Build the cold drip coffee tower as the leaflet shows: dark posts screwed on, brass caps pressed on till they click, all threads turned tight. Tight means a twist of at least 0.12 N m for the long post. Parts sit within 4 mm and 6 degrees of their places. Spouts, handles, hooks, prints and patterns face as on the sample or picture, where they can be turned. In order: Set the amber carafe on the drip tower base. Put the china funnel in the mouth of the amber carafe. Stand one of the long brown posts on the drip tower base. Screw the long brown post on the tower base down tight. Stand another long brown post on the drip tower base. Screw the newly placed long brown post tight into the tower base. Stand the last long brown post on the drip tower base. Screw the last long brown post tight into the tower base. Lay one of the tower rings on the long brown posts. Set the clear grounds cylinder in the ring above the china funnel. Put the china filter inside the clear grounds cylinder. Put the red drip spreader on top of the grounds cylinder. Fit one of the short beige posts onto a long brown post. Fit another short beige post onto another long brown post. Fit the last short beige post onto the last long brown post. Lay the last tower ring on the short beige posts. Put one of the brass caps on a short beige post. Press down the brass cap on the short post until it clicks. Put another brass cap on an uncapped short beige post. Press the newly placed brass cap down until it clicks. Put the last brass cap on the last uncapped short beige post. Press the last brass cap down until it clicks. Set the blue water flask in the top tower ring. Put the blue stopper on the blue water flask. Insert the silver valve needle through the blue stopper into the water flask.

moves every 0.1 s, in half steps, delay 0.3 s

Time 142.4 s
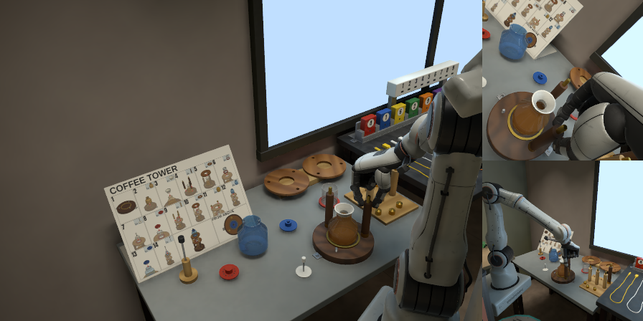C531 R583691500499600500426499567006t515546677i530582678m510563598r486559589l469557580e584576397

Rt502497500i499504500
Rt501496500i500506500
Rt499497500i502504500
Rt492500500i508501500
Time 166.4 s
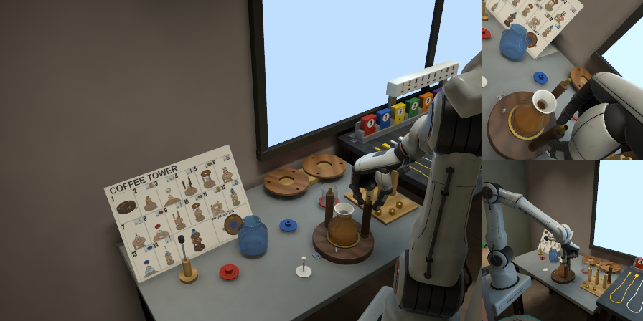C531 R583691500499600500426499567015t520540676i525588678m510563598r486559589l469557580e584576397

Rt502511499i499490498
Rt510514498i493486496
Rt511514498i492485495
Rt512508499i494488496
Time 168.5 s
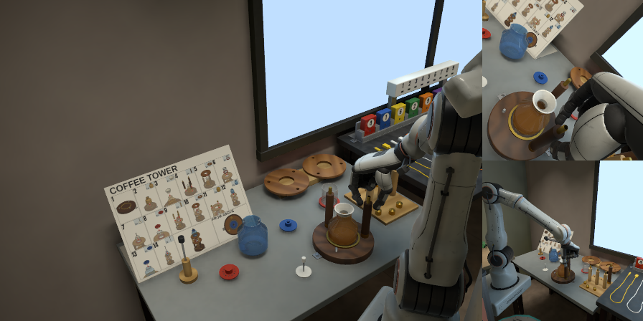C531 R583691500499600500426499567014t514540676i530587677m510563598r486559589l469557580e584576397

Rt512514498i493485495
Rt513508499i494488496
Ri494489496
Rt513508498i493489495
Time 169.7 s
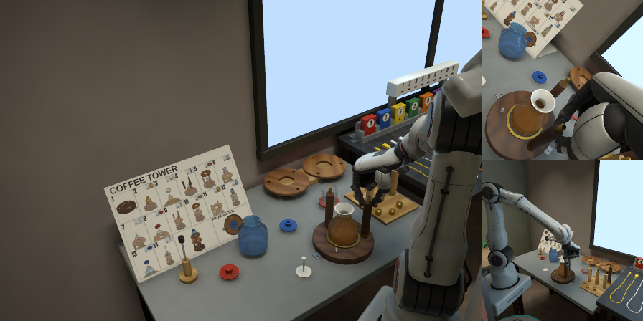C531 R584691501499600500426499567000t513551675i526581678m510563598r486559589l469557580e584576398

Rt507490501i500508500
Rt498496500i504504500
Rt490501500i511500500
R500500500t485506500i515495500
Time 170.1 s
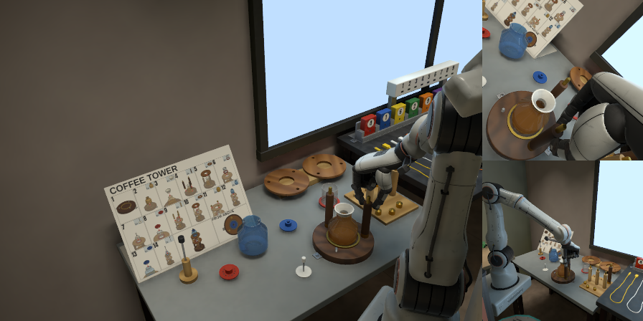C531 R584691500499600500426499567012t520542677i522585678m510563598r486559589l469557580e584576398

Rt486509500i513492500
Rt494509500i505491499
Rt504511499i497488497
Rt511514498i493485495
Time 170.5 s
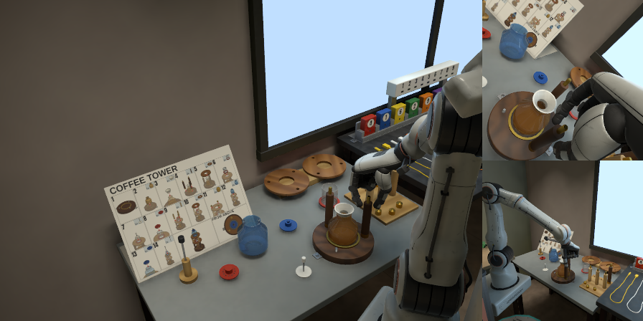C531 R583691500499600500426499567010t508543677i536585678m510563598r486559589l469557580e584576397

Rt513509499i493487496
Rt512508499
Rt513508499i494489496
Rt513508498i493488495
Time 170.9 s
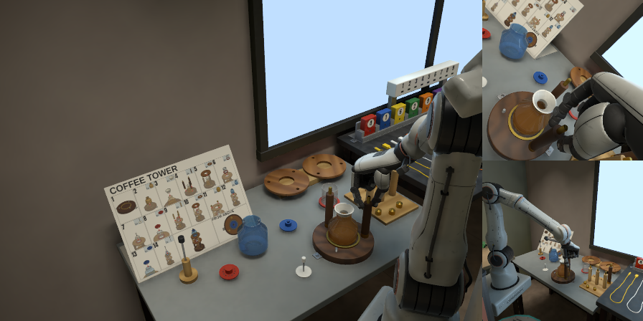C531 R583691500499600500426499567000t507552676i538578678m510563598r486559589l469557580e584576397

Rt515509497i493488494
Ri493488494
Rt515510496i494487494
Rt516510496i495486494
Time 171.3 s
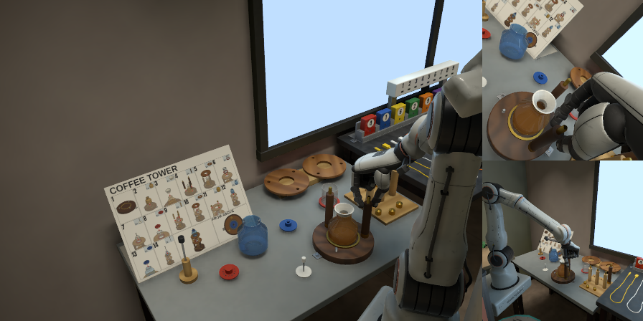C531 R583691500499600500426499567000t509551676i534580679m510563598r486559589l469557580e584576397

Ri497486495
Rt509494501i497503500
Rt508491502i499506501
Rt507490502i499507501
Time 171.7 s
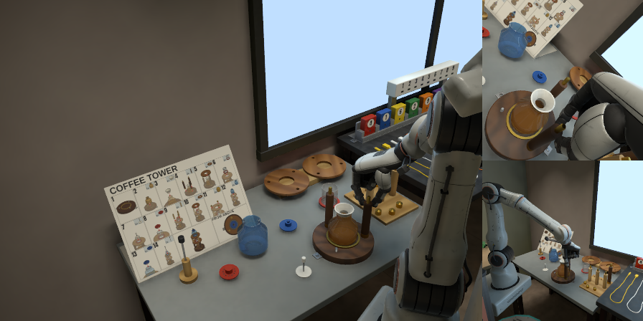C531 R584691501499600500426499567000t514550675i525581677m510563598r486559589l469557580e584576398

Rt501496500i502504500
Rt493499500i508501500
Rt486504500i513497500
Rt484508500i514493500
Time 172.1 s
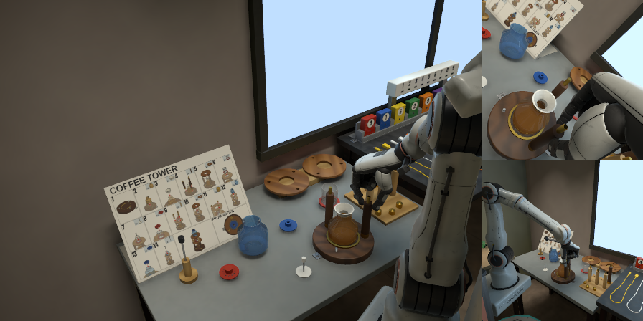C531 R583691500499600500426499567014t521540677i523587678m510563598r486559589l469557580e584576397

Rt490509500i509492500
Rt501511499i501490498
Rt509513499i494486496
Rt512514498i492484495
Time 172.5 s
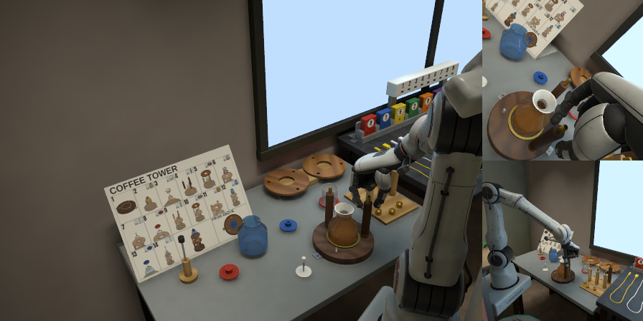C531 R583691500499600500426499567007t505545677i538583678m510563598r486559589l469557580e584576397

Rt512508499i493488496
Rt513508499
Rt514508498i494489495
Rt514509497i494488494
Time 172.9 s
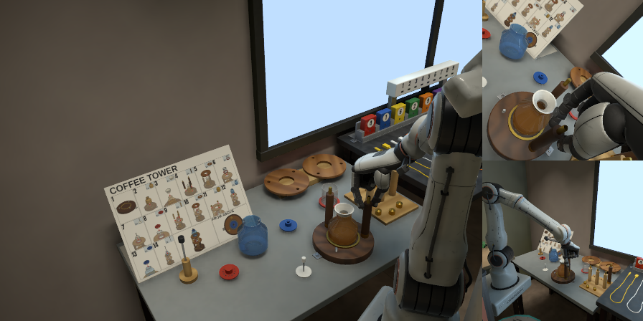C531 R583691500499600500426499567000t507552676i537578678m510563598r486559589l469557580e584576397

Rt515509497i493488494
Rt515510497i493487494
Rt516510497
Ri497486495
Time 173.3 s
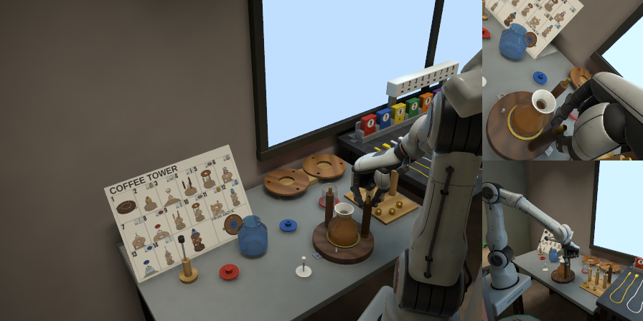C531 R583691500499600500426499567000t509551676i533581678m510563598r486559589l469557580e584576397

Rt515511496i499487495
Rt508492501i497504500
Rt508489501i499507500
Rt506490502i500507501
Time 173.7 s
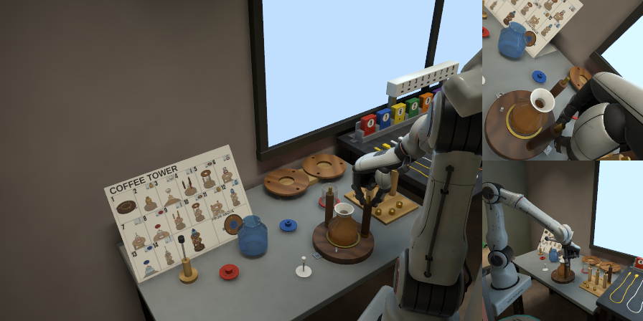C531 R584691501499600500426499567000t514551675i524581677m510563598r486559589l469557580e584576398

Rt497497500i505504500
Rt488502500i511499500
Rt485507500i515494500
Rt487508500i512492500
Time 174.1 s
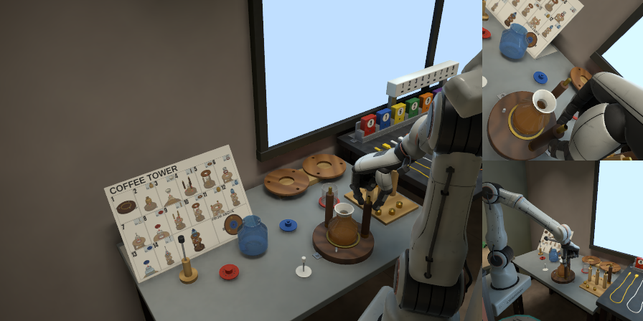C531 R583691500499600500426499567014t521540676i523587678m510563598r486559589l469557580e584576397

Rt496509500i504491499
Rt506512499i496488497
Rt512515498i493485496
Rt513509499i493488496
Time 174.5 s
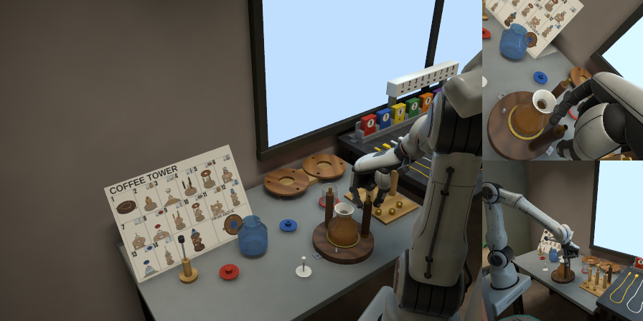C531 R583691500499600500426499567005t504547676i540581678m510563598r486559589l469557580e584576397

hold
Rt513508498i494489495
Rt514508498i494488495
Rt515509497i493488494
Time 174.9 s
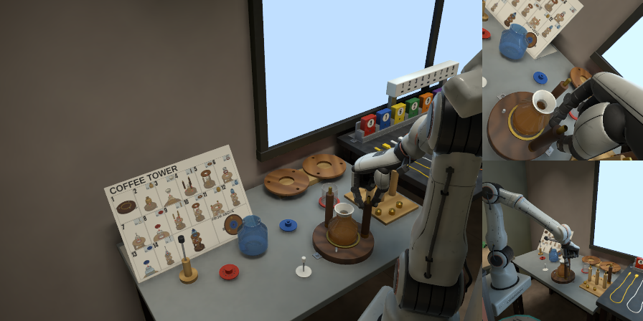C531 R583691500499600500426499567000t508552676i536578678m510563598r486559589l469557580e584576397

Rt515509497i493487494
Rt515510496i494487494
Rt515511497i496486495
Rt515511497
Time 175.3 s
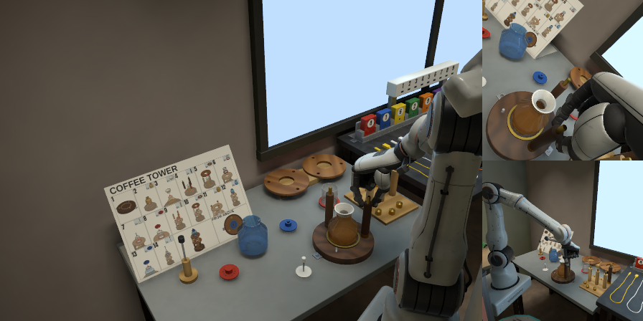C531 R583691501499600500426499567000t510551676i531581678m510563598r486559589l469557580e584576398

Rt509493501i498503500
R494498492t508490501i499506500
Rt507490501i499507500
Rt500496500i503504500
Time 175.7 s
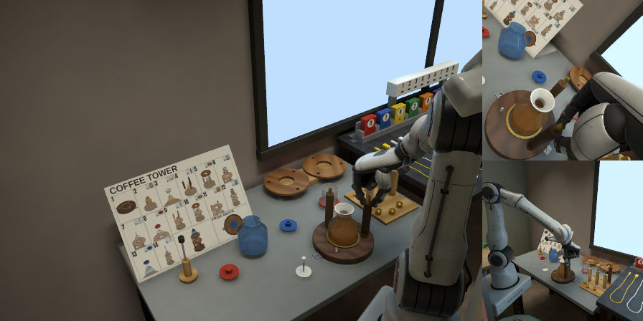C531 R584691501499600500426499567000t514551675i523581677m510563598r486559589l469557580e584576398

Rt491500500i509501500
Rt485505500i514496500
Rt485509500i514492500
Rt492509500i507492500
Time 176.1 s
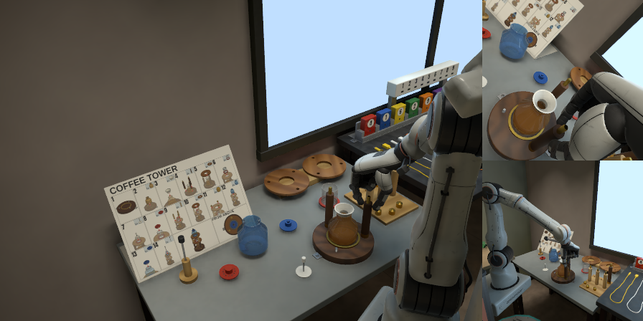C531 R583691500499600500426499567015t520540676i525588677m510563598r486559589l469557580e584576397

Rt502511500i499489499
Rt510514499i493486496
Rt512514498i492485495
Rt513508499i494489496
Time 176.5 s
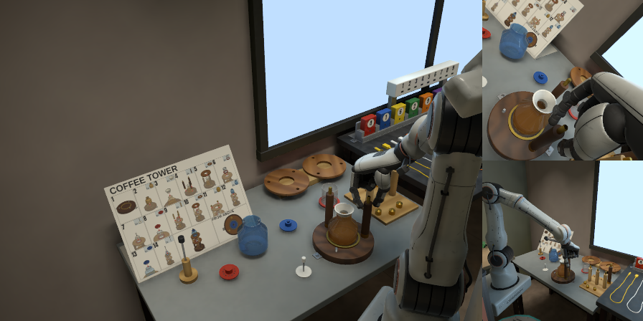C531 R583691500499600500426499567002t504549676i540580678m510563598r486559589l469557580e584576397

Ri494489496
Rt514508498i494489495
Rt515508497i494488494
Rt516509497i494488494
Rt516509497i494487494
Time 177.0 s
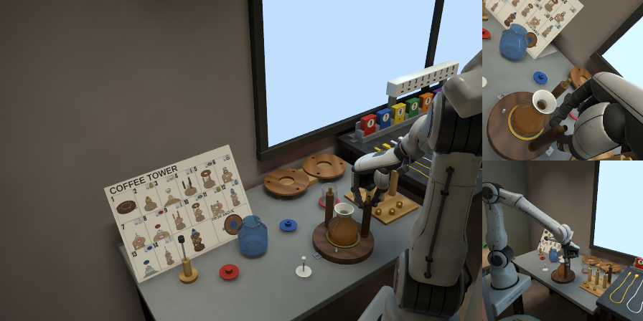C531 R583691500499600500426499567000t507552676i536579678m510563598r486559589l469557580e584576397

Rt516510497i494487495
Rt515510497
Rt515510497
Rt509491501i498505500
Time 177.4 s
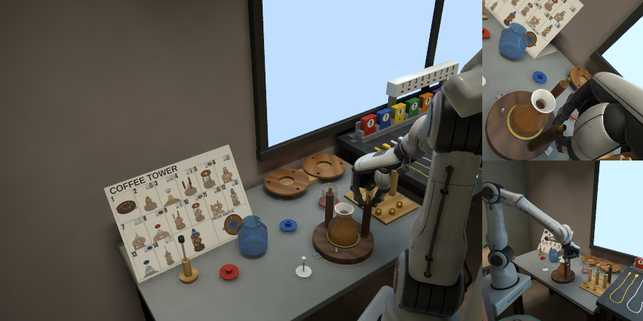C531 R584691501499600500426499567000t511551675i529581678m510563598r486559589l469557580e584576398

Rt508488501i498508500
Rt506490501i500507500
Rt495498500i506503500
Rt487503500i512498500
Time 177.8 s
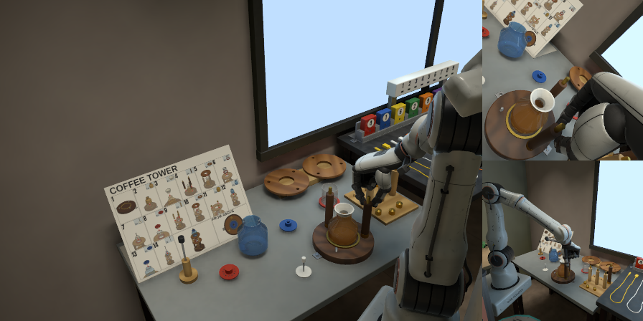C531 R584691501499600500426499567002t515549675i524581677m510563598r486559589l469557580e584576398

Rt484508500i515493500
Rt489509500i511492500
Rt499510500i503491499
Rt508513499i495487497
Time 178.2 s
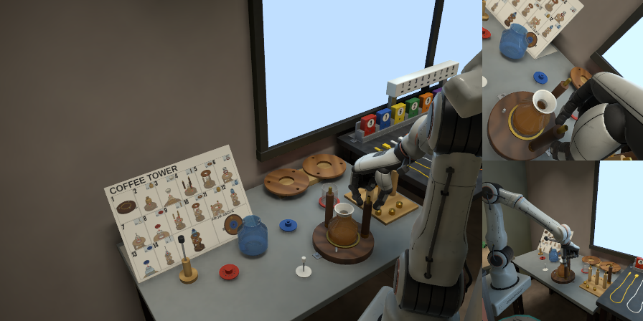C531 R583691500499600500426499567014t514540676i530587677m510563598r486559589l469557580e584576397

Rt512514498i492485495
Rt512508499i493488496
Rt512508499
Rt513508499i494489496
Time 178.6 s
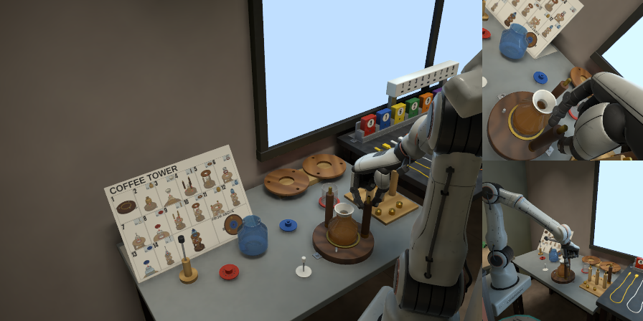C531 R583691500499600500426499567000t506552676i539578677m510563598r486559589l469557580e584576397

Rt513509498i494488495
Rt514509497i494488494
Rt515509497i494488494
Rt515510497
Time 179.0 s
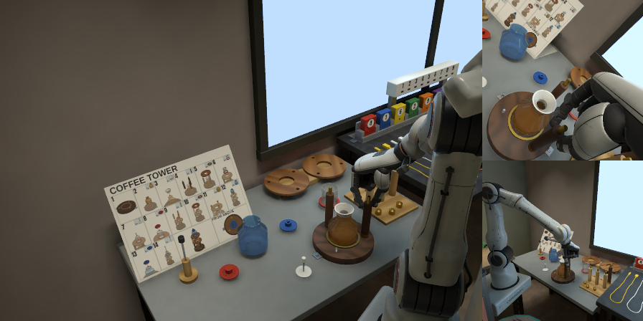C531 R583691500499600500426499567000t508551676i535579678m510563598r486559589l469557580e584576397

Rt515510497i496487495
Rt514510497i497487495
Rt507493501i498503500
Rt505490501i500506500
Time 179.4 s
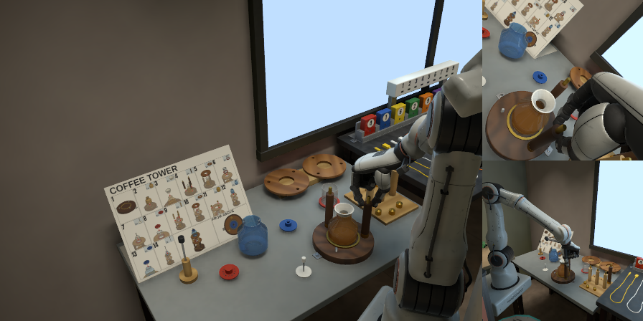C531 R584691501499600500426499567000t511551675i529581677m510563598r486559589l469557580e584576398

Rt504490501i502507500
Rt498497500i504503500
Rt492502500i509499500
R500500500t488506500i511494500
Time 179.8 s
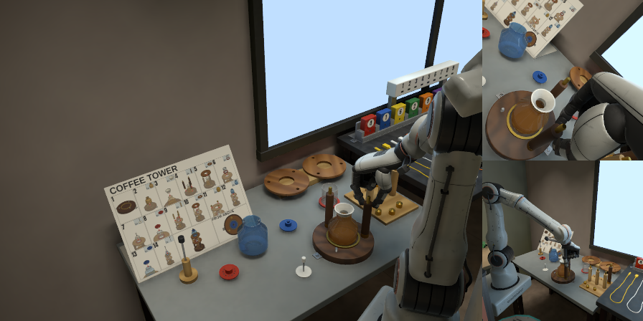C531 R584691500499600500426499567009t516544676i525585677m510563598r486559589l469557580e584576398

Rt489508500i510492500
Rt496508500i504492500
Rt505511499i497489498
Rt511514499i493486496
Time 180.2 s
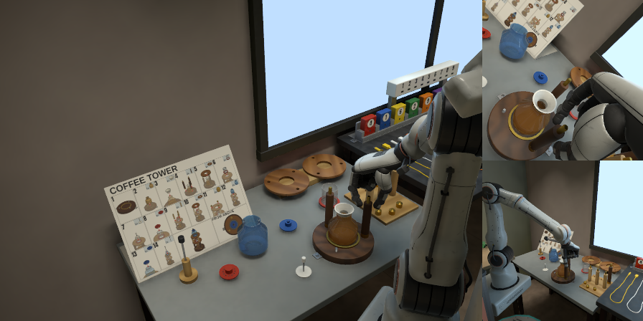C531 R583691500499600500426499567011t509543676i535585677m510563598r486559589l469557580e584576397

Rt513509500i493488496
hold
Rt512508499
Ri495488495
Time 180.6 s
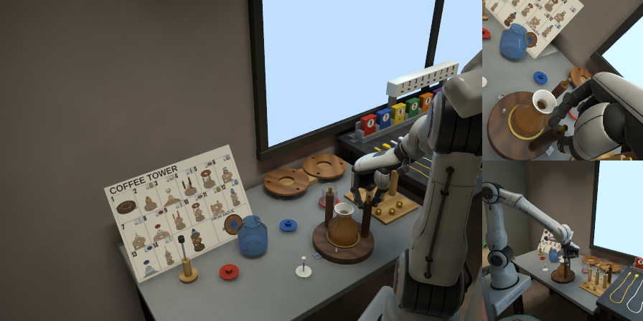C531 R583691500499600500426499567000t507552676i538578678m510563598r486559589l469557580e584576397

Rt512508498
Ri494488495
Rt513508498
Ri495488495
Rt513509498i496488495
Rt502497500i500500499
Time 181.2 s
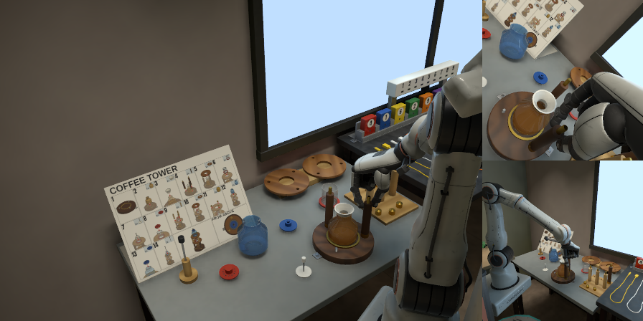C531 R583691500499600500426499567000t508551676i535579678m510563598r486559589l469557580e584576397

Rt500494501i501502500
Rt499493501i503504500
Rt498496500i503502499
Rt497500500i504500500
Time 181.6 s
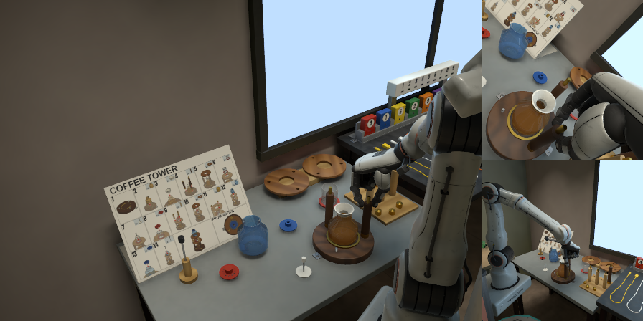C531 R583691500499600500426499567001t510550676i532581678m510563598r486559589l469557580e584576398

Rt495503500i504497500
Rt495504500i504496500
Rt497505500i502495500
Rt504508499i498492498
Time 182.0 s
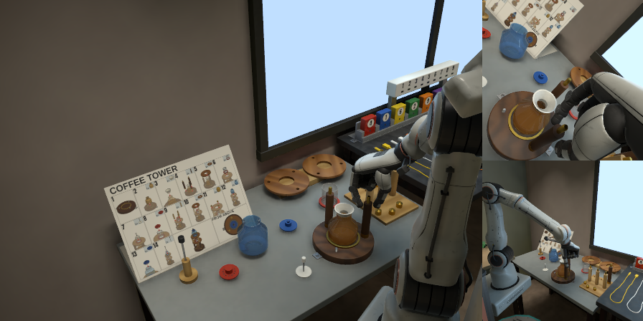C531 R583691500499600500426499567009t508544676i536584678m510563598r486559589l469557580e584576397

Rt510512498i494487496
Rt512514498i492485495
Rt512507500i493488496
hold
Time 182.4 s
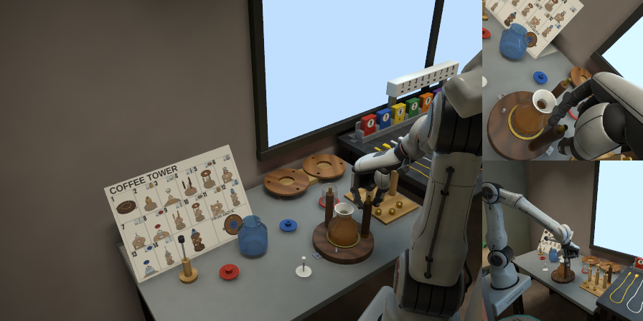C531 R583691500499600500426499567000t504550676i540579678m510563598r486559589l469557580e584576397

Ri495489496
Rt512508499
Rt511507499
hold
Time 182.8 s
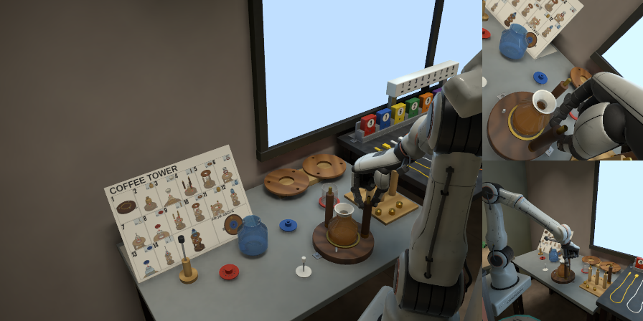C531 R583691500499600500426499567000t507552676i536579678m510563598r486559589l469557580e584576397

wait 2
Rt512508499
Rt508509498i497488495
Rt501502499i500495497
Rt497495500i504502499
Rt497494501i502503500
Rt502492501i497505500
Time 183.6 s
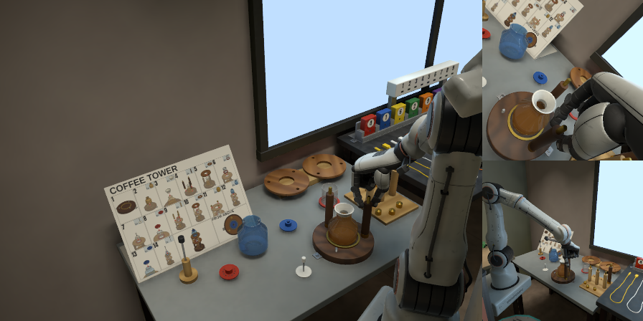C531 R583691500499600500426499567000t508552676i535579679m510563598r486559589l469557580e584576398

Rt509492500i490507500
Rt515493500i487506500
Rt499500500i501500500
Rt500502500i500501500m500499502r500500501
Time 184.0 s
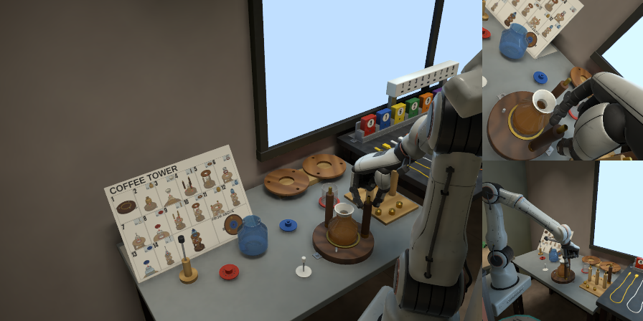C531 R583691500499600500426499567006t506546677i537583678m510563598r486559589l469557580e584576397

Rt505501500i495504500m499499507r499500503l500500502
hold
Rt506504500i494501500r500498504l501498504
Rt502502500i497497500m500500501
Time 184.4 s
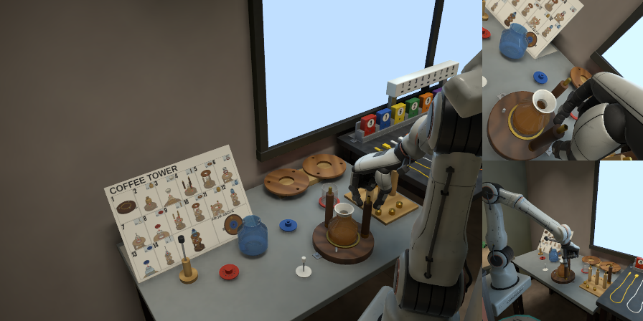C531 R583691500499600500426499567012t512542677i531587678m510563599r486559589l469557580e584576397

Ri499496500
Ri500495500
Ri501495500
Ri500495500
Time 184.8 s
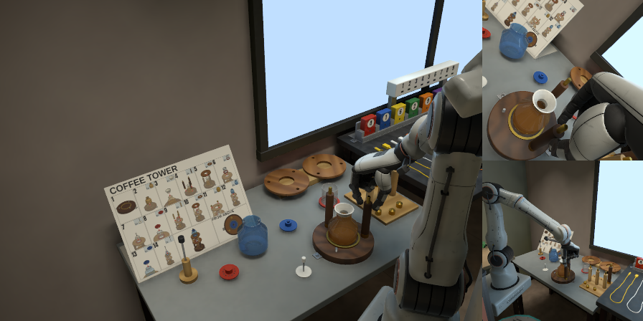C531 R583691500499600500426499567013t520542677i522590678m509562605r486557593l470555584e584576397

Ri500495500
Rt501506499i500497499
Rt501511497i501493497m500500497r500500497l500501498
Rt502516496i502489496m500499495r500500496l501501496
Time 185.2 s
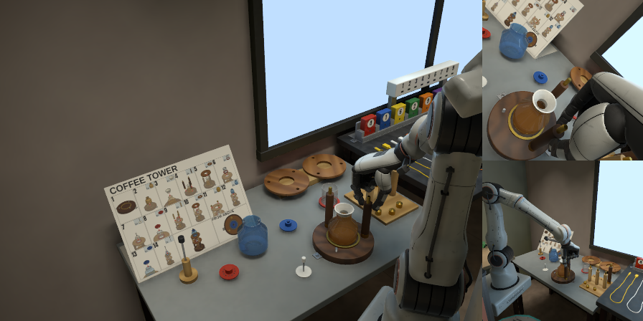C531 R583691500499600500426499567011t520542677i522585678m509562605r486557594l470555584e584576397

Rt502516496i502487496m500500495r500500496
Rt502517495i502486495m500500495r500500496l501501496
Rm500500496r500500496l501501496
Rm500500496r500501496
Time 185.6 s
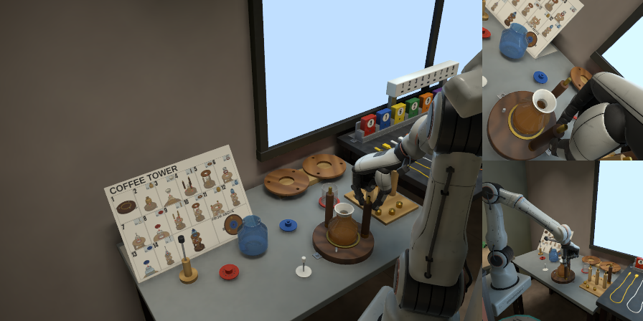C531 R583691500499600500426499567008t520544677i522583678m509562602r486557590l470556581e584576397

Rt502516496m500500496r500501496l500501497
Rm500500496r500501496l500501497
Rm500500496r499501496l500501497
Ri502487496m500500496r499501497l500501497
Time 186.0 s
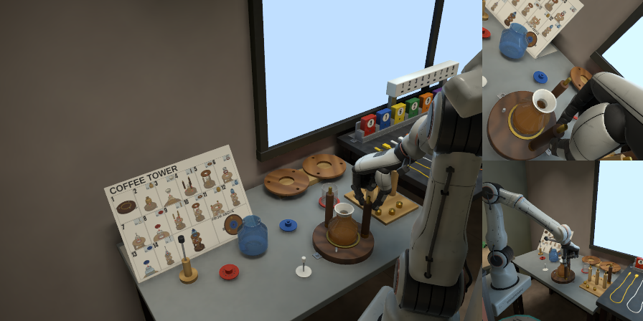C531 R583691500499600500426499567008t520544677i522583678m509563597r486558586l470557577e584576397

hold
Rm500501497r500502498l500501499
hold
hold
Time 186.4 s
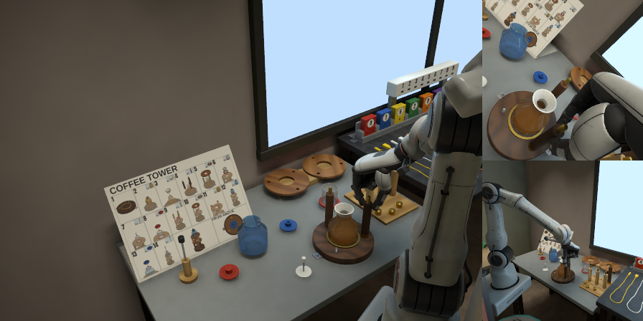C531 R583691500499600500426499567008t520544677i522583678m509563592r486559581l469559573e584576397

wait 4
Rt501512497i502489496m500500501r500500501l500500501
Rt500499500i500502500m500500503r500499502l500499502
Rt499495500i501505500m500499504r500499503l501499503
Rt494497500i505503500m500499504r500499503l501499503
Rt488502500i511499500m500500503r500500503
Rt484507500i514494500m500500503r500500503l500500502
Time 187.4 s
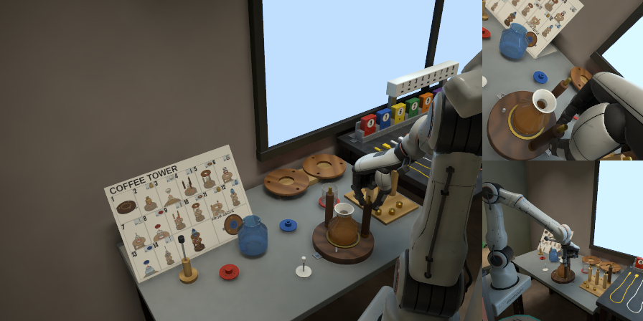C531 R583691500499600500426499567010t520543677i522584678m510564591r486560581l469559573e584576397

Rt488509500i512492500
Rt497510499i504491499m500500502l501500502
Rt507512499i496488497r500499501
Rt512514498i492485495m500500501r500499501
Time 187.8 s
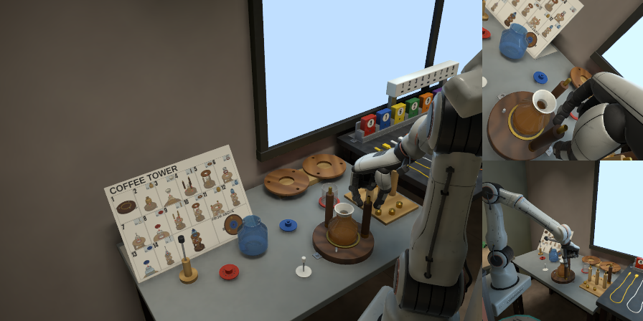C531 R583691500499600500426499567010t508543677i534584678m509563595r486559585l469558577e584576397

Rt513507500i493487496m500500501r500500501
R501500499i494488496r500500501
Rt512506499i494488495l500500501
Rt513507498i494488495m500500501r500500501
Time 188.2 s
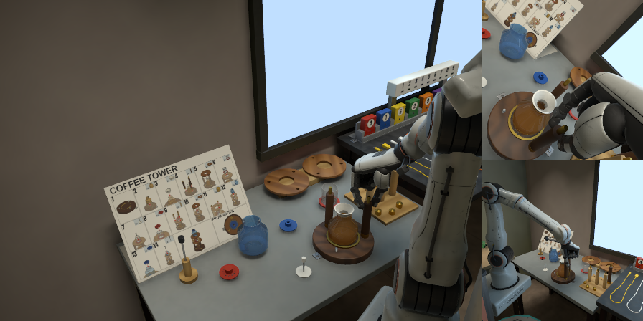C531 R583691500499600500426499567000t506553676i538578678m509563597r486558587l470558578e584576397

Rt514507497i494488494
Rt515508497i493488494
Rt516509497i494487494
Ri495486494
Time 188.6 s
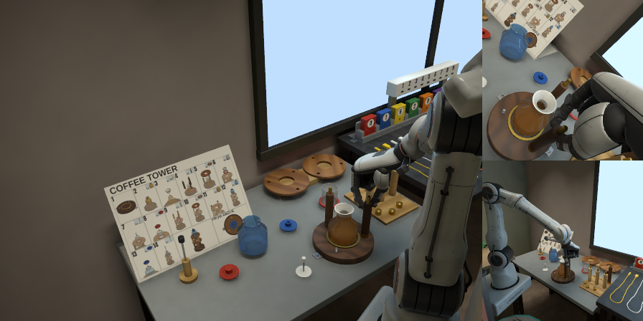C531 R583691500499600500426499567000t508552676i534579679m509563598r486558588l469558579e584576397

Rt515509497i498486495
Rt509492502i497503500
Rt508489502i499506501
Rt507489502i500507501
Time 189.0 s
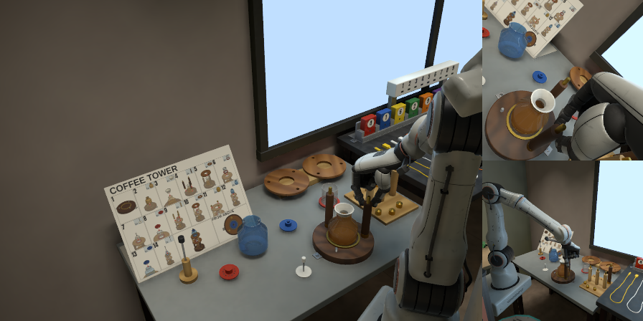C531 R584692501499600500426499567000t512552675i525581678m509563599r486558588l469558580e585576398

Rt499496500i503504500
Rt491500500i509500500
Rt485505500i513495500
Rt485509500i513492500
